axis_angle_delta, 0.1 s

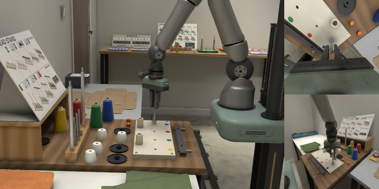R 396 27 904, 0 0 -100, 77 -64 0, 15. Camera 442 1478 1353, 1 -96 -27, -100 -1 2

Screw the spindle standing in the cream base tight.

position: 0.0 0.0 0.0; rotation: 0.00 0.00 1.00 28.5
